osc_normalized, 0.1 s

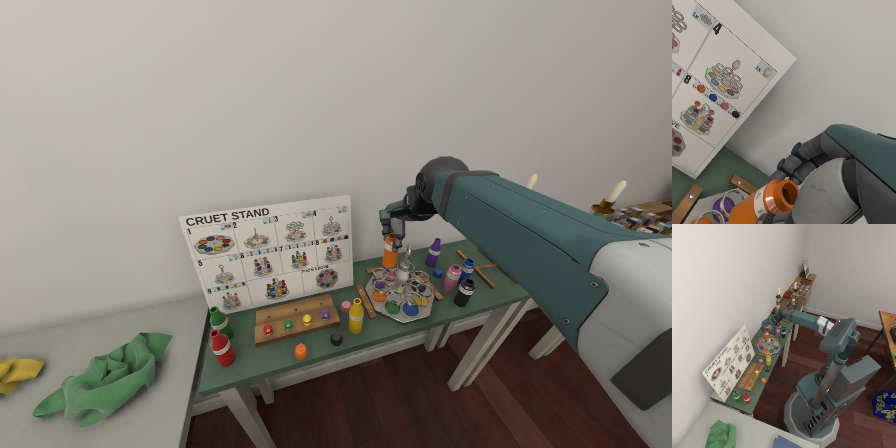R 475 293 225, 0 0 -100, 83 56 0, 28, tips 15 25 124, 24 68 125, 6 69 125. Base. Camera 19 214 570, 74 38 -55, 46 -89 0

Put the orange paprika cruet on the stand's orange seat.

[0.004, 0.011, -0.129, 0.001, 0.001, 0.007, 0.72, 0.000, 0.000, 0.000, 0.000, 0.000, 0.000, 0.000, 0.000, 0.000, 0.000, 0.000, 0.000]
